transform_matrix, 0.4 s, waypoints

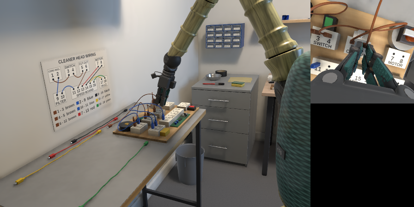R 588 -584 89, 30 -7 -95, -39 -92 -6, 11. Camera 500 701 499, 9 -95 -31, -100 -7 -6
matrix: 0.869 -0.391 0.304 0.588 -0.389 -0.919 -0.072 -0.584 0.307 -0.055 -0.950 0.089; gripper: 0.011

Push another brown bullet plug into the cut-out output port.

matrix: 0.874 -0.392 0.288 0.588 -0.380 -0.920 -0.097 -0.582 0.303 -0.025 -0.953 0.071; gripper: 0.000
